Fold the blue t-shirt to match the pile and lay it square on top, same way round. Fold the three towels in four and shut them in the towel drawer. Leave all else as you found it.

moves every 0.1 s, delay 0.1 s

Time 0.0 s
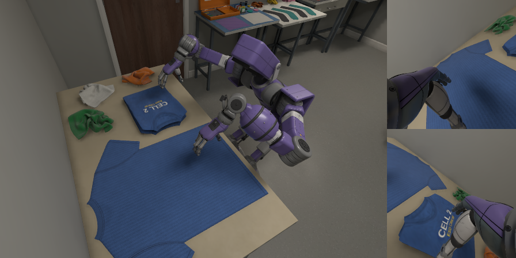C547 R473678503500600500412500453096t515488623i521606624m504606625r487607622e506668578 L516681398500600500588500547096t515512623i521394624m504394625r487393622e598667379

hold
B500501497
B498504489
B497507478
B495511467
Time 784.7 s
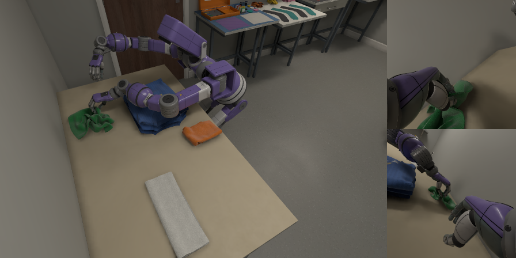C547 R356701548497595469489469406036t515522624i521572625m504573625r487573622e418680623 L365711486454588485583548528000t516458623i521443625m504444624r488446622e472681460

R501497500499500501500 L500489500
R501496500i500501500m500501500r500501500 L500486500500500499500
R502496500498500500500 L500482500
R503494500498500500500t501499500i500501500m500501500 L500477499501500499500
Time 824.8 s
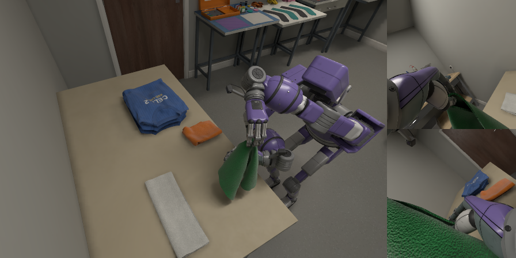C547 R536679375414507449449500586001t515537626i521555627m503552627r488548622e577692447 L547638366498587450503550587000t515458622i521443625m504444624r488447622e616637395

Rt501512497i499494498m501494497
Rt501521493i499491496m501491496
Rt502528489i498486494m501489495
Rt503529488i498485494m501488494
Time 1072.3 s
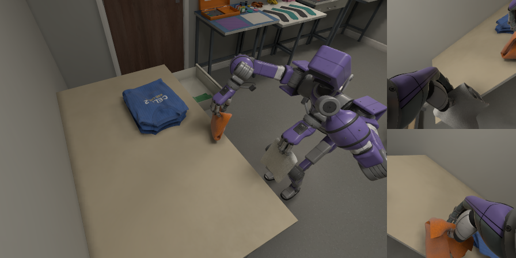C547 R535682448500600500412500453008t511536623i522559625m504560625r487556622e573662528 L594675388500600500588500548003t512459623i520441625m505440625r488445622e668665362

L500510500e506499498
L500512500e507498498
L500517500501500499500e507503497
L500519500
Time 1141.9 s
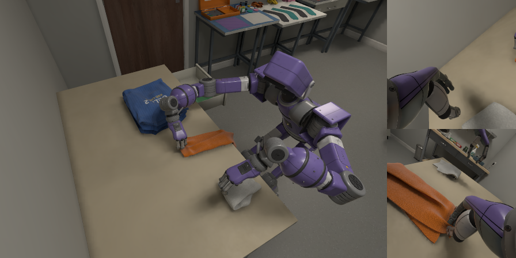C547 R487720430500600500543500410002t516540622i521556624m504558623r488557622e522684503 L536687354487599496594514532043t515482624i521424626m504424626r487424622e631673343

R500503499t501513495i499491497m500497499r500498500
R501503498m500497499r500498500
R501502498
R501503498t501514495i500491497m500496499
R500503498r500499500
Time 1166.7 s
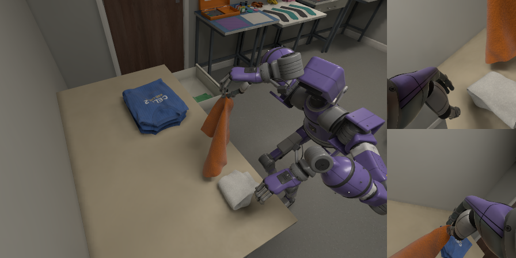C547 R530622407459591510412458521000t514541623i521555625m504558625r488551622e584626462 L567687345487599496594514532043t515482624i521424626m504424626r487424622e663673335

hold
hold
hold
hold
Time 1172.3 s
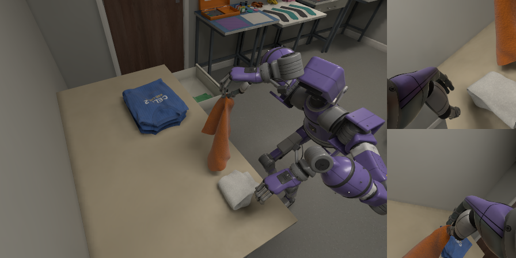C547 R530622407459591510412458521000t514541623i521555625m504558625r488551622e584626462 L567687345487599496594514532043t515482624i521424626m504424626r487424622e663673335

hold
hold
hold
hold
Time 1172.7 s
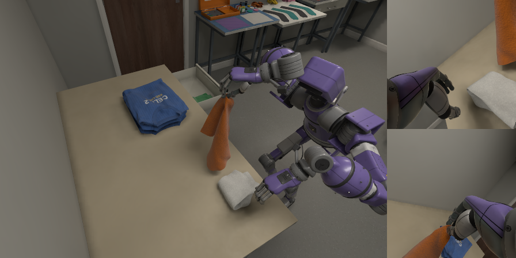C547 R530622407459591510412458521000t514541623i521555625m504558625r488551622e584626462 L567687345487599496594514532043t515482624i521424626m504424626r487424622e663673335

hold
hold
hold
hold
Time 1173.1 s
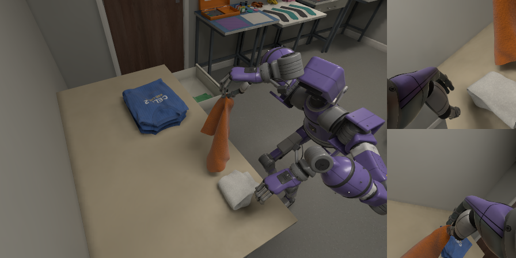C547 R530622407459591510412458521000t514541623i521555625m504558625r488551622e584626462 L567687345487599496594514532043t515482624i521424626m504424626r487424622e663673335

hold
hold
hold
hold
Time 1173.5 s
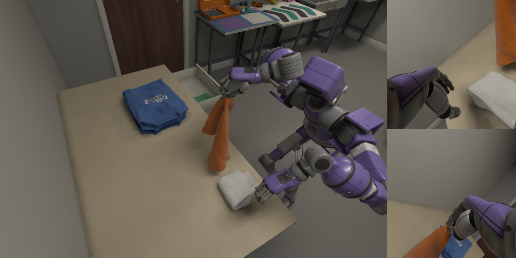C547 R530622407459591510412458521000t514541623i521555625m504558625r488551622e584626462 L567687345487599496594514532043t515482624i521424626m504424626r487424622e663673335

hold
hold
hold
hold
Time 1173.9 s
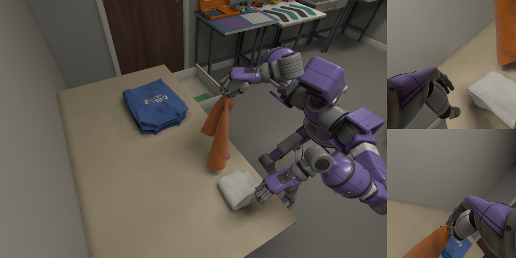C547 R530622407459591510412458521000t514541623i521555625m504558625r488551622e584626462 L567687345487599496594514532043t515482624i521424626m504424626r487424622e663673335

hold
hold
hold
hold
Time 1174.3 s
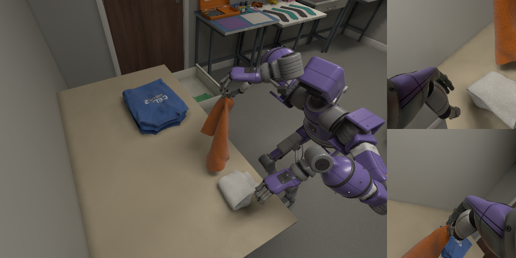C547 R530622407459591510412458521000t514541623i521555625m504558625r488551622e584626462 L567687345487599496594514532043t515482624i521424626m504424626r487424622e663673335

hold
hold
hold
hold
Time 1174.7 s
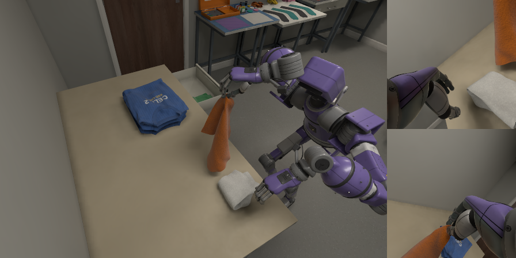C547 R530622407459591510412458521000t514541623i521555625m504558625r488551622e584626462 L567687345487599496594514532043t515482624i521424626m504424626r487424622e663673335

hold
hold
hold
hold
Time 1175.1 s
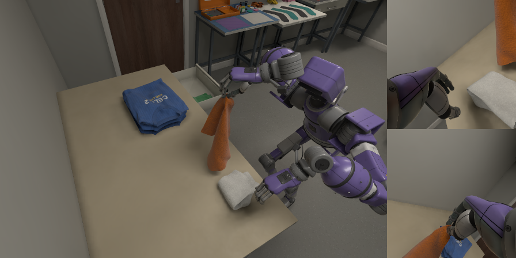C547 R530622407459591510412458521000t514541623i521555625m504558625r488551622e584626462 L567687345487599496594514532043t515482624i521424626m504424626r487424622e663673335

hold
hold
hold
hold
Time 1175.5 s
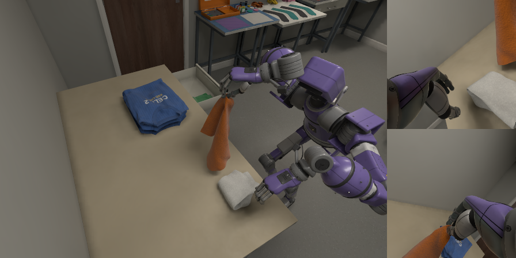C547 R530622407459591510412458521000t514541623i521555625m504558625r488551622e584626462 L567687345487599496594514532043t515482624i521424626m504424626r487424622e663673335

R500503500500500499500
R500506499
R500510499499500497500
R501512498499500496500
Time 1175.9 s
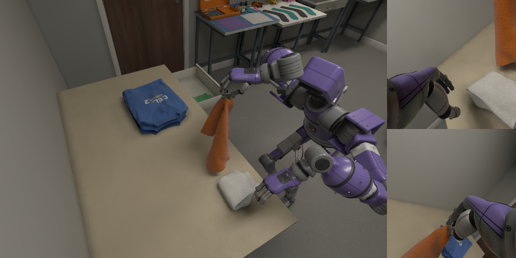C547 R530623406460591510411459521000t514541623i521555625m504558625r488551622e583626462 L567687345487599496594514532043t515482624i521424626m504424626r487424622e663673335

R500516498499500495500
R500519498499500495500
R500520499498500494500
R500520500498500493500
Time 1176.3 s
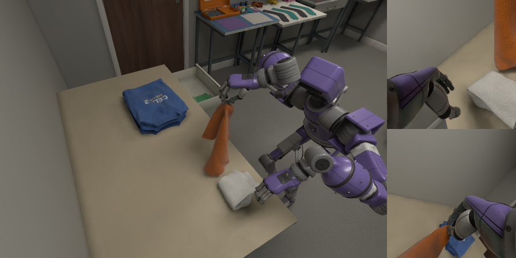C547 R531629406465593508409464521000t514541623i521555625m504557625r488551622e580629462 L567687345487599496594514532043t515482624i521424626m504424626r487424622e663673335

R499521500498500492500
R499521500499500492500
R498520501499500493500r500499500
R499520503498500493500
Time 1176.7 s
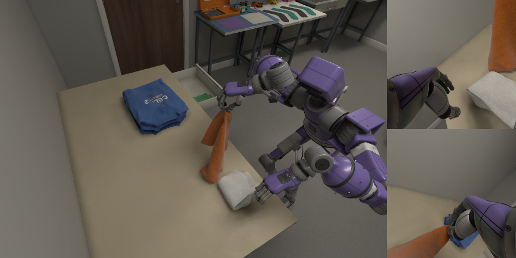C547 R531637405474596506406473522000t514541623i521555625m504557625r488551622e576632464 L567687345487599496594514532043t515482624i521424626m504424626r487424622e663673335

R497518507498499493500e488508512
R495516512499499494500e488505517
R495514515499499495500e488504519
R495512517499499496500
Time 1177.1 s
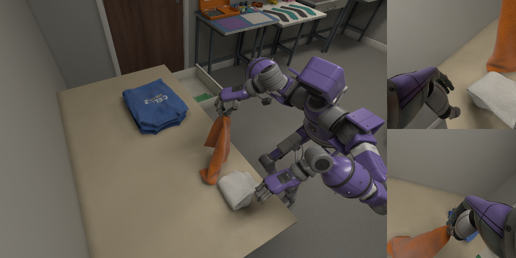C547 R530646408484599503404484522000t514541623i521555625m504557625r488550622e572636468 L567687345487599496594514532043t515482624i521424626m504424626r487424622e663673335

R494511517499499496500
R494510518499499495500
R495511518500498496500
R495510518500497497500
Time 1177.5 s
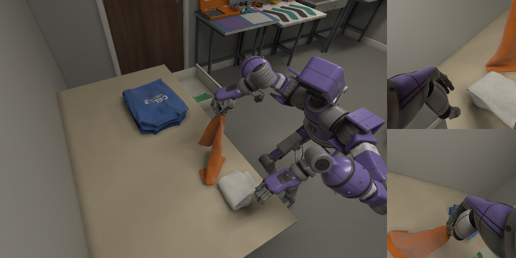C547 R528651415490599502403490521000t514541623i521555625m504557625r488550622e567639476 L567687345487599496594514532043t515482624i521424626m504424626r487424622e663673335

R495510518500496497500
R495509518500496497500
R495509519500496498500e493507524
R495508519500496498500e495505525
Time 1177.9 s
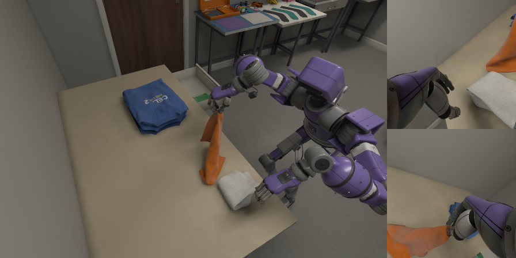C547 R526655422494600501401494516000t514541623i521555625m504557625r488550622e563642485 L567687345487599496594514532043t515482624i521424626m504424626r487424622e663673335

R495508519500496498500
R495508519500496498500
R496509519499496497500
R496509519499496497500
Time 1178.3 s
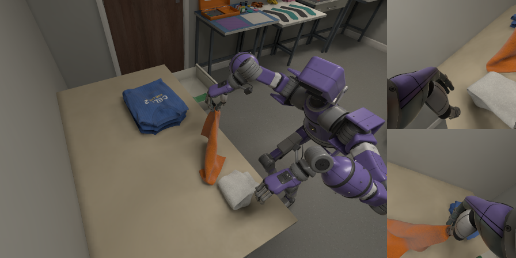C547 R524659430496600501401496510000t514541623i521555625m504557625r488550622e560645495 L567687345487599496594514532043t515482624i521424626m504424626r487424622e663673335

R496508519500496498500
R496509518500496498500
R496510518500495498500
R496511518500494499500
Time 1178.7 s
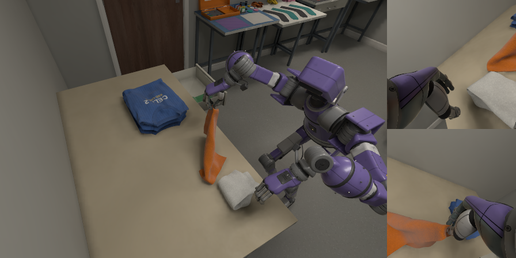C547 R523662438499600500400499504000t514541623i521555625m504557625r488550622e559649503 L567687345487599496594514532043t515482624i521424626m504424626r487424622e663673335

R497511518500494500500
R498512518500494500500
R498512517500494500500
R498512517500494500500
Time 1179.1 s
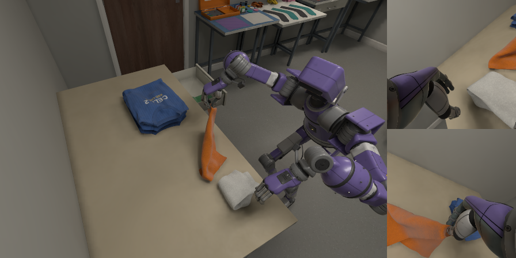C547 R522667445500600500400500496000t514541623i521555625m504557625r488550622e559654512 L567687345487599496594514532043t515482624i521424626m504424626r487424622e663673335

R498512517500494500500e504508522
R498513517500495499500
R498513516500495499500
R498513516500494500500
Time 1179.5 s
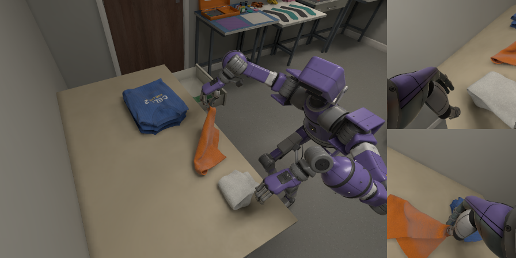C547 R521672452500600500401500488000t514541623i521555625m504557625r488550622e560658522 L567687345487599496594514532043t515482624i521424626m504424626r487424622e663673335

R498513516500494500500
R497514516500494500500
R497515515500493500500
R497515515500491500500
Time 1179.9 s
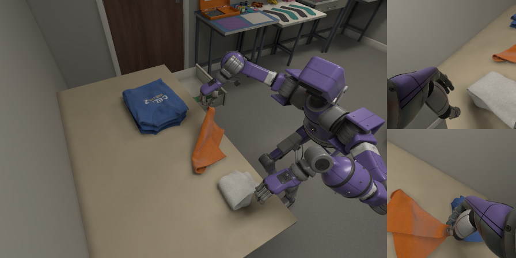C547 R520677458500600500402500480000t514541623i521555625m504556625r488550622e562662530 L567687345487599496594514532043t515482624i521424626m504424626r487424622e663673335

R497515514500491500500
R497516514500490500500
R497517514500490500500
R497516514499490500500
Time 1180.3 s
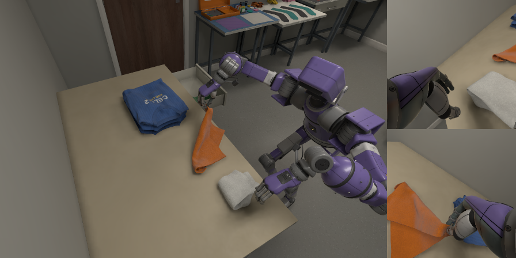C547 R519683464500600500405500469000t515541623i521555625m504556625r488550622e566667537 L567687345487599496594514532043t515482624i521424626m504424626r487424622e663673335

R498514511499492500500
R499512509500493499500
R499509507500495500500
R498507505500496500500i499487495
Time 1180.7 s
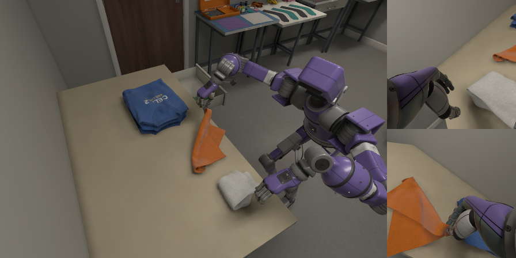C547 R518690469500600500410500457000t515541623i521555625m504556625r488550622e570670544 L567687345487599496594514532043t515482624i521424626m504424626r487424622e663673335

hold
hold
hold
hold
Rt502518493
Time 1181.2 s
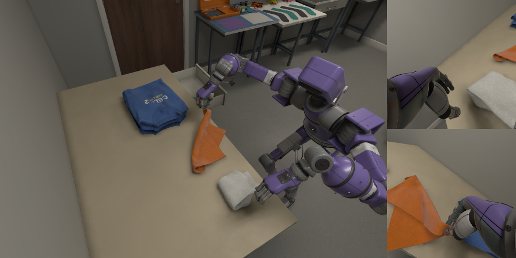C547 R517692471500600500412500452000t515541623i522555625m504556625r488550622e571671545 L567687345487599496594514532043t515482624i521424626m504424626r487424622e663673335

hold
L499500501
Rm501494498 L498501504
L496502508i500501500
L494503512500499499500
L492503516500498499500
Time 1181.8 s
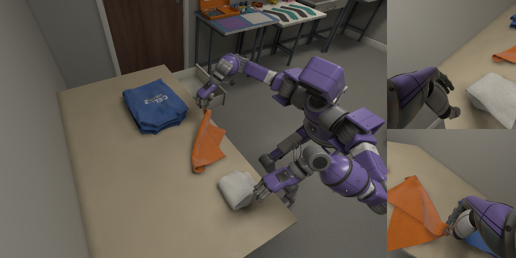C547 R517692471500600500412500452000t515541623i522555626m505556625r488550622e571671545 L566688347487599496594514532043t515482624i521424626m504424626r487424622e662673335

Rm500493497 L489504520501498499500
L488505523501498499500t500499500m500501500
L487506525501498498500
Rr500499500 L487506525i500501500r500501500
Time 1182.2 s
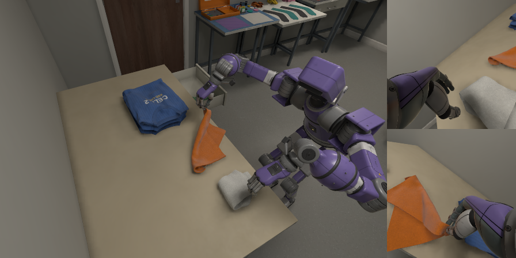C547 R517692471500600500412500452000t515541623i522555626m504556625r488550622e571671545 L562690356489599496593512535042t515482624i521425626m504425626r487424622e655673336

L487506524500498499500
L488507524500498499500t500499500i500501500e479495509
L488507525501498498500
L487507525501498498500i500501500m500501500r500501500
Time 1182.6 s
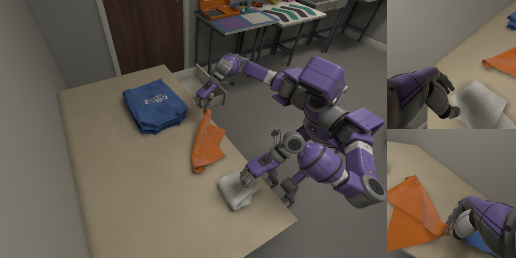C547 R517692471500600500412500452000t515541623i522555626m504556625r488549622e571671545 L557692366491600496592510537041t515481625i521426626m504425626r487425622e646672340

L487508525501498499500
L487508524500498499500t500499500
L488508523501498499500
L488508524501498499500i500501500m500501500r500501500
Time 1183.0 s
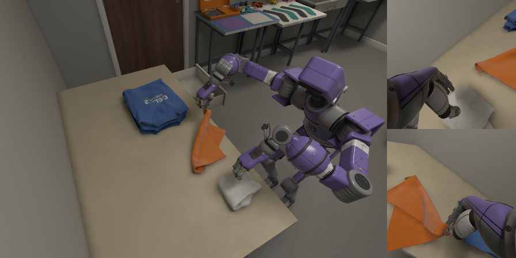C547 R517692471500600500412500452000t515541623i522555626m504556625r488549622e571671545 L552695376494600497591507540039t515480625i521426626m504426626r487426622e638672344

L488508524501498499500t500499500
L488508524500498498500
L488508524e481498515
L488508525500499499500e481499516
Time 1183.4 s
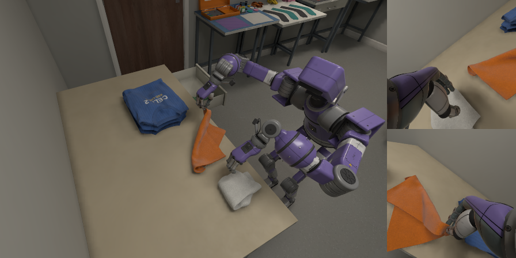C547 R517692471500600500412500452000t515541623i522555626m504556625r488549622e571671545 L548698384495600498590505543037t515480625i521427626m504427625r487426622e629672350

L489506524e482500516
L489507525501499499500e482501517
Re500497502 L489507524501499499500e484499517
L488508524t500499500i500501500m500501500r500501500
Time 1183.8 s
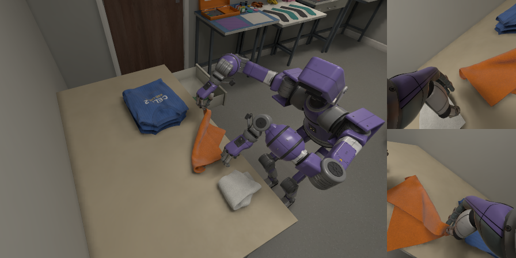C547 R517692471500600500412500452000t515541623i522555626m504556625r488549622e571672545 L542702396497600499590503544037t515479625i521427626m504427625r487427622e621672357

L488508524500499500500
L489510525501498499500
L489511524
L490514520501499499500t500499500m500501500
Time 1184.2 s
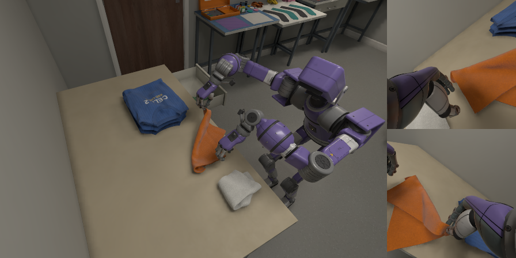C547 R517692471500600500412500452000t515541623i522555626m504556625r488549622e571671545 L538705406499600500589501546036t515479625i521428625m504428625r487427622e615673365

L492519516500499499500
L494522512500499499500
L497521507
L499519503
